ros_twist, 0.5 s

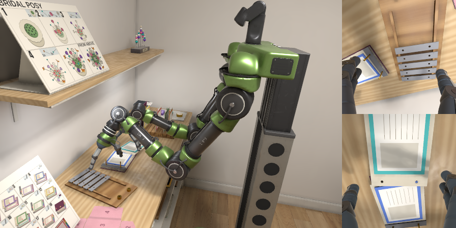R 624 -118 53, 0 1 -100, -100 7 0, 126, tips 0 -83 141, 12 82 142, -12 82 142. L 618 156 122, 10 -12 -99, 51 86 -5, 126, tips 0 79 144, 12 -78 145, -12 -78 144. Base. Camera 155 1094 760, 17 -92 -36, -98 -20 6

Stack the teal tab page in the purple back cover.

right_twist: {linear: {x: -0.015, y: -0.086, z: -0.023}, angular: {x: -0.01, y: 0.00, z: -0.15}}
right_gripper: {position: 0.126}
right_thumb: {thumb_x: 0.000, thumb_y: 0.000, thumb_z: 0.000}
right_index: {index_x: 0.000, index_y: 0.000, index_z: 0.000}
right_middle: {middle_x: 0.000, middle_y: 0.000, middle_z: 0.000}
left_twist: {linear: {x: 0.023, y: 0.066, z: -0.102}, angular: {x: 0.13, y: 0.09, z: 0.42}}
left_gripper: {position: 0.126}
left_thumb: {thumb_x: 0.000, thumb_y: 0.000, thumb_z: 0.000}
left_index: {index_x: 0.000, index_y: 0.000, index_z: 0.000}
left_middle: {middle_x: 0.000, middle_y: 0.000, middle_z: 0.000}
cmd_vel: {linear: {x: 0.000, y: 0.000}, angular: {z: 0.000}}
